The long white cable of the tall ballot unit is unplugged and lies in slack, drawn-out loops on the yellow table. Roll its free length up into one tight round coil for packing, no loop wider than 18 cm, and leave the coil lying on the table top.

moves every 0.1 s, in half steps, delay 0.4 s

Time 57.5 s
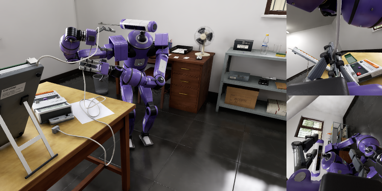C524 R450550594594517528483598495108e365588640 L405584571419466452445518581000e528634629

L500500500500500500540
L500500500500500500540
L500500500500500500540
L500500500500500500540
L500500500499500501540
L500500500499500501540
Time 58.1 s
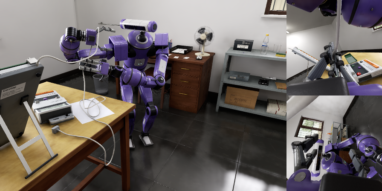C524 R450551594594517528483598495108e365588640 L405584571419466452445518581000e528634629

L499500501500500500540
L500498500500500500540
L501498501500500500540
L501500501500500500540
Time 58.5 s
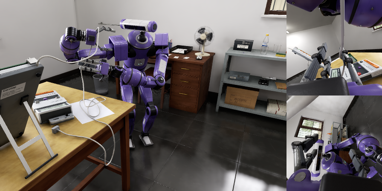C524 R450550594594518528483598495108e365588640 L405584571419466452445519581041e528635629

L500500500500500500528
hold
hold
hold
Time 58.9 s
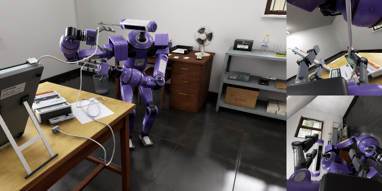C524 R450550594594518528483598495108e365588640 L405584571419466452444519581100e528635629

hold
hold
hold
hold
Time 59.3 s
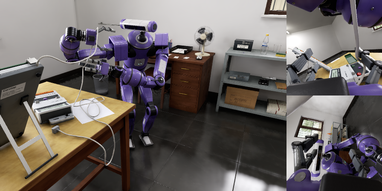C524 R450550594594518528483598495108e365588640 L405584571419466452444519581128e528635629

hold
hold
hold
hold
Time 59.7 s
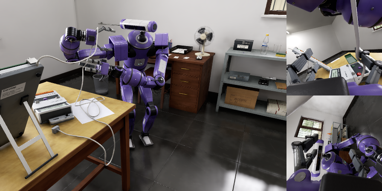C524 R450550594594518528483598495108e365588640 L405584571419466452444519581128e528635629

L486504520e493502504
L473508539
L467510548
L472510544
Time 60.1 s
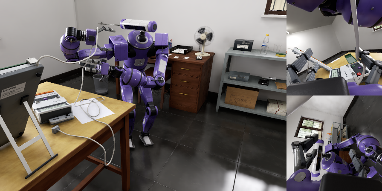C524 R450550594594518528483598495108e365588640 L405584571419466452445519581128e528635629

L481506527
hold
hold
hold
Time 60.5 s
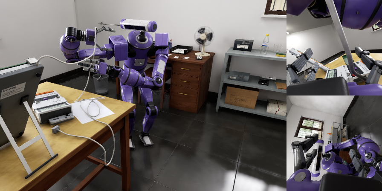C524 R450550594594518528483598495108e365588640 L399586579419466452445518581128e525637631

hold
hold
hold
L506492476
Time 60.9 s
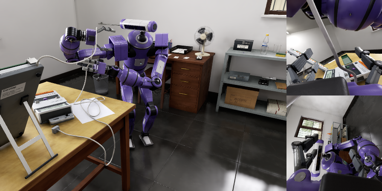C524 R450550594594518528483598495108e364588640 L398586581419466452444519581128e522638633

L507486459
L487490482
L468498515
L472500522
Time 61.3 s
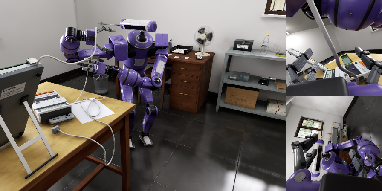C524 R450550594594518528483598495108e364588640 L398586580419466453445519581128e523638633

L490500509
hold
hold
hold
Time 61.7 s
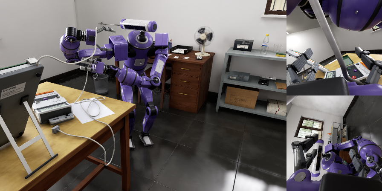C524 R450550594594518528483598495108e364588640 L394584578419466453445519581128e520636632

L500500500
hold
L503498492
L512494474
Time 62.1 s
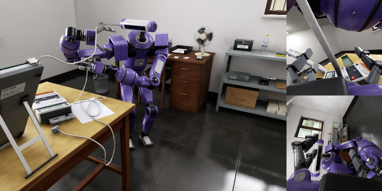C524 R450550594594518528483598495108e365588640 L394584578419466452444519581128e518636633

L506488465
L471488485
L446490508
L460496512
L488500505
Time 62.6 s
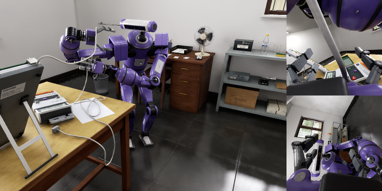C524 R450550594594518528483598495108e365588640 L395584576419466452444519581128e519635632

hold
hold
hold
hold
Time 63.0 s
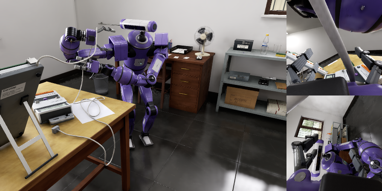C524 R449550594594517528483598495108e365588640 L387582575419466453445519581128e511633633

hold
L546504489
L581508479e584506474
L549506486
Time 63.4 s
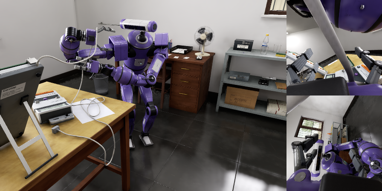C524 R449550594594517528483598495108e364588640 L388582575419466452444519581128e511633633

L489498502
L470498508
hold
hold
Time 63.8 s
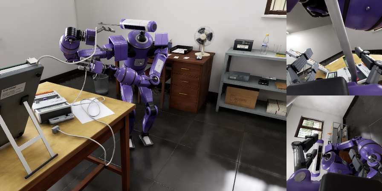C524 R449550594594517528483598495108e364588640 L396583573419466452444518581128e520634630

hold
hold
hold
hold
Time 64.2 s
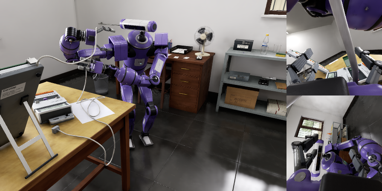C524 R450551594594517528483598495108e365588640 L394583573419466452444519581128e518633630

L499498501
hold
hold
hold
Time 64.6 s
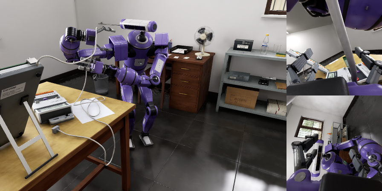C524 R450550594594518528483598495108e365588640 L394583573419466452444519581128e518633630

hold
hold
hold
hold
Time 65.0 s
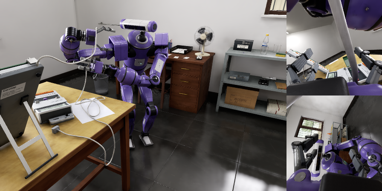C524 R450550594594518528483598495108e365588640 L394583573419466452445519581128e518633630

hold
L496500501500500500460
L493500504500500500460
L491500505500500500460
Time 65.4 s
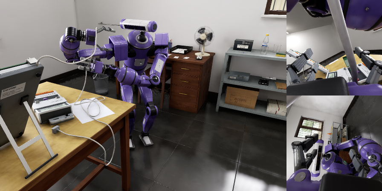C524 R450550594594518528483598495108e365588640 L394583573419466452444519581128e518633630

L491500508
L491500508500500500460
L491500505500500500460
L493502504500500500460
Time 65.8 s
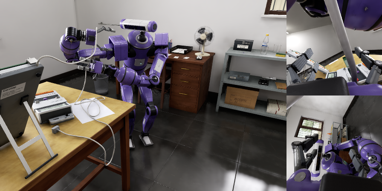C524 R450550594594518528483598495108e365588640 L393583574419466452444519581123e517633631

L493500504500500500460
L494500502500500500460
L499500501500500500472
hold
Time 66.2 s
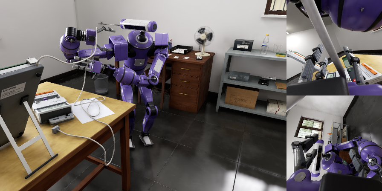C524 R450550594594518528483598495108e365588640 L391583575419466452444519581057e516633631

hold
hold
hold
hold
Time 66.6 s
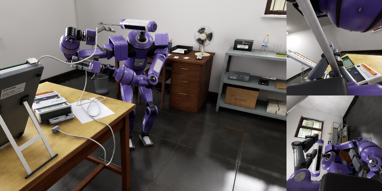C524 R450550594594518528483598495108e365588640 L390583575419465453444519581000e514634632

hold
hold
hold
hold
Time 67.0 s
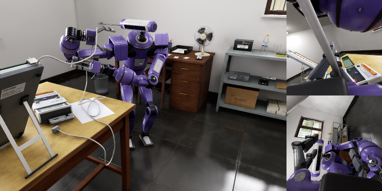C524 R450550594594518528483598495108e365588640 L390583575419466453445519581000e515634632

hold
hold
hold
hold
hold
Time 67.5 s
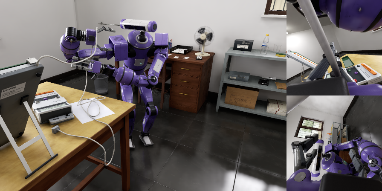C524 R450550594594517528483598495108e365588640 L390583575419466453445519581000e515634632

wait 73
R500500500500500503500
R497510500502500514500e503490492 L501500507496498493500
R496520501504502529500e505478488 L501502513492496485500
R494522500503502537500e503464492 L503508513490496482500
R490522501503502537500 L504512507488496481500
R489522502505500539500 L503516497488496481500
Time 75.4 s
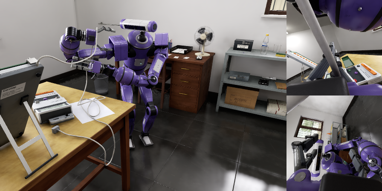C524 R449551594594519528481598495108e365588640 L390583576419466452444519581000e515634632

R487522501505500539500 L498518483488496481500
R487520501503502537500 L491514465490496482500
R486518502502502536500 L483510451490496482500
R486516502502500533500 L483504435488496481500
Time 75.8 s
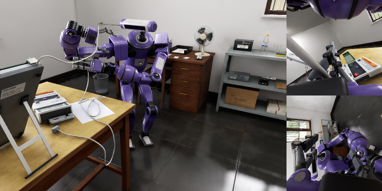C524 R448556594586542528456590499108e365582638 L391585578416473452445533577000e521627625

R487514501502500530500 L489500424490496480500
R490514501503502527500 L502494415490496482500
R493514501501502523500 L514492410490496482500
R494514502502500520500 L530496407490496482500
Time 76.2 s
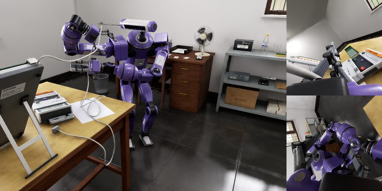C524 R444560594572563529434575501108e367572636 L389587569415481451449546572000e522617620

R496516501502500517500 L542496409490496482500
R496520501499502514500 L555496414490496482500
R497524503499502511500 L564496419490496482500
R500528503499504511500 L571494424490496482500
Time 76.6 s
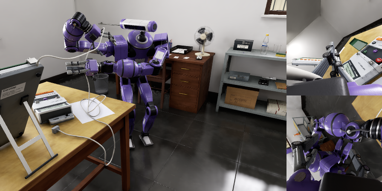C524 R442564594560574531422563503108e369566635 L390586551414490450454559567000e520601615

R503532500498504510500 L577490430490498482500
R503532500497504508500 L577484440490498482500
R496534501498504510500 L571482448490498482500
R464538505499502520500 L546486470490494482500
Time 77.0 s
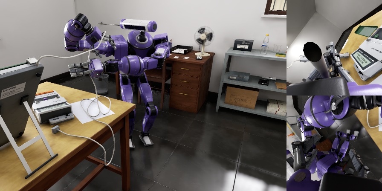C524 R441569594554578533417556503108e369564635 L402585533415498447460570560000e525588612

R433540506500502530500e492514509 L528494486491488484500
R435532502498502525500e492508512 L514498495492488488500
R452522497497502518500e493498514 L512500495496492493500
R463516495496502517500e495488515 L513500494498494494500
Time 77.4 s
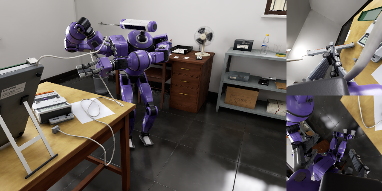C524 R440577594548582532413550504108e369566635 L418581521417504444469579553000e532577610

R463514495496502517500e496476520 L512500495498494494500
R461514495496502517500e496474522 L510500496498494494500e497470505
R457514490493504517500e496476520 L510500496498492494500
R456514486493504517500e496480520 L514500495498492494500
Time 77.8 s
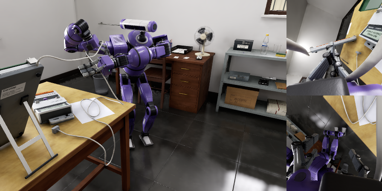C524 R428583594534589532406534504108e367567637 L421581520423508437471583547000e535568610

R454514484492506518500e496484517 L513500497498492494500
R449516478490506519500e496486517 L516500497498490494500
R433516466484506525500e496488514 L517500498499486493500
R422516454480508529500e496494511 L523502499501482492500
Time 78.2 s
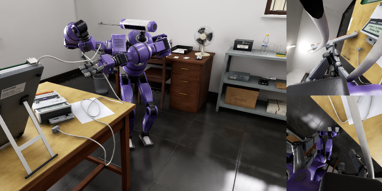C524 R419586591522593530403522504108e367561641 L423580519427510432472586543000e534560612

R421512444476510527500 L524500500500480494500
R425510436474510525500 L525502502500478494500
R432504429473508524500 L523502501503478495500
R438498424469508522500 L521504503504478496500
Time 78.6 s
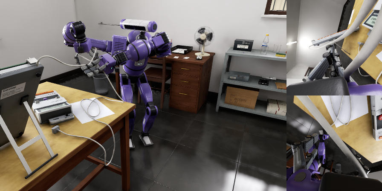C524 R407590585507597522400506506108e367557643 L427580518436513424471587539000e532553613

R446492417466510519500 L521506506504478499500e488482511
R453486413465508515500 L522506507506478500500e498494504
R460480410465508512500 L521508508508480503500e501502499
R466476410463508509500 L519510510508480503500e503510495
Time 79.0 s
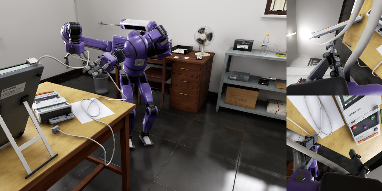C524 R392592571490599504401489512108e367557642 L432580519450516415468588535000e528543617

R476472409460506503500 L519510510510482505500e509514492
R483466408459506499500 L518512511509484508500e510518491
R490460410461506495500 L516514510511484509500e505514493
R497456412461506489500 L513516512511486512500
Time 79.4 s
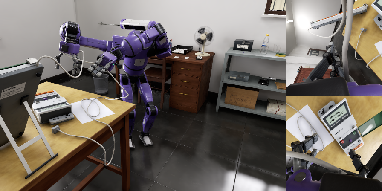C524 R384589552478596482404482521108e370556638 L436582521466520408461586533000e525540619

R505452412461504483500 L510516515509490513500
R515450417464502481500 L508520515510492515500
R535450421466500479500 L501514513512492516500
R546448428466496479500 L493514514513492518500
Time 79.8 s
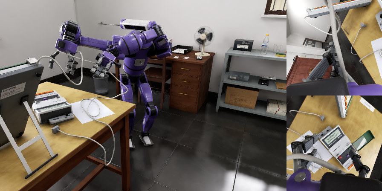C524 R383582532475587457405486526109e372556635 L439584523481527406451580533000e523543618

R552446435467494478500 L491516514512494519500
R557446441469492477500 L488516513512494519500
R567448449472490477500 L488514511513496521500
R572448458475486474500 L484512509513498523500e503506497
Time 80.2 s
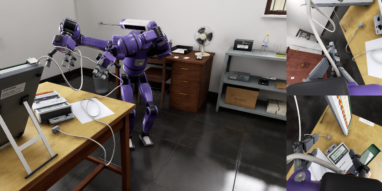C524 R388571515485576436404504528108e376554630 L440587526486534407439571535000e523544618

R576448468478484472500 L483512507511500525500e507508496
R565456477483488478500 L481508509509502519500e509512495
R536476489491494487500 L491506505505502509500
hold
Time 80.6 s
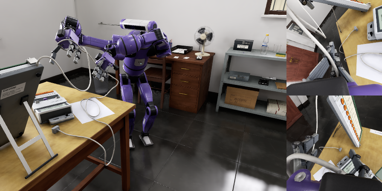C524 R402560503501562422405526519108e379553627 L437591529483540410427557539000e523547616

hold
hold
hold
hold
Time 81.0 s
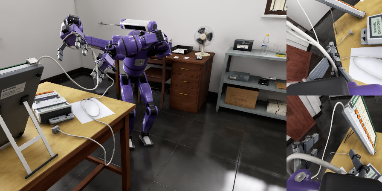C524 R413553499515553417409540509108e381552625 L435592530478543412422546542000e524549616

hold
R507520523510496499500 L534486526495504488500
R516542545520494496500 L571472550492506475500
R522548555523492496500 L586458555490506471500e583454509
R522548555524492497500 L579456547490506471500e577462512
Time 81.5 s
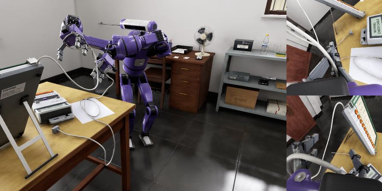C524 R413553499515553416409540509108e381552625 L435592530478543412422546542000e524549616

R518550554526492496500 L573454537489506470500e572472511
R518548554526492496500 L569448533491506468500e570484510
R518548556526492496500 L568448525492506470500e564486512
R519548558526492496500 L563446517492506470500e559486515
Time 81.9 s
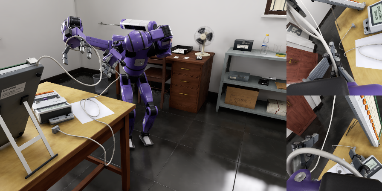C524 R416561508520563425409540510108e378553628 L448586540481541411433561542000e536542617

R516546558526492496500 L556446506491506468500e550488514
R515544556527492497500 L552448499489508470500e546494513
R516544558527492497500 L549450492489508470500e540494512
R519544558526494496500 L545454484490506471500e530490513
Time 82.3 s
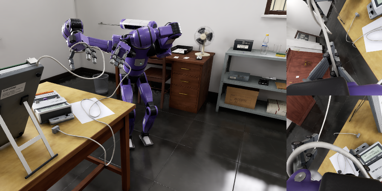C524 R420572521526575439410541513108e375554631 L463575547485538409451577540000e552537620

R518542559524494497500 L538460477490506471500e524496509
R515542559526492499500 L531466472490506471500e518506503
R515542559527492497500 L528474465490506471500
R515540559526492496500 L524482458490508471500
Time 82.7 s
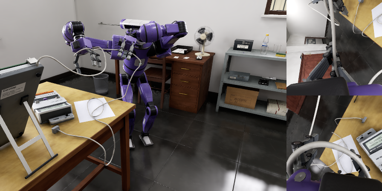C524 R424582533530585456410540516108e373555634 L474565546488534407473589536000e562535623

R515538559524494497500 L518492454489508470500
R515534556524494497500 L514498458489506472500
R509522535517496498500 L507502475494504484500
L501500492
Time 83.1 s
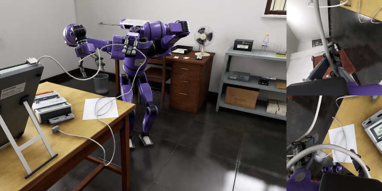C524 R427591547534591474410539519108e371556636 L481558539491530405495595531000e567535624

R501500501
hold
hold
hold
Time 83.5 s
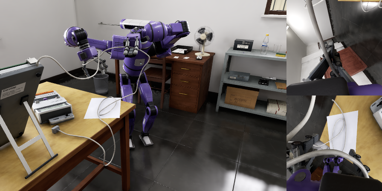C524 R429597556536593488410537521108e370557637 L484558532491527404511596526000e567535624

hold
hold
hold
hold
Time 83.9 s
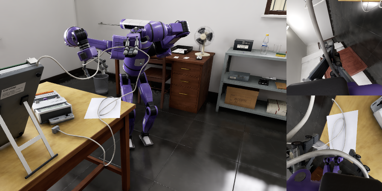C524 R429597556536593488410537522108e370557637 L484557532491526404511596525000e566535624

R484510509497488497500 L493500507500500506500
R469518519496478496500 L484498515501502513500
R463522525495476494500 L476498518500502516500
R465522523496476493500e484502530 L476496516500502516500
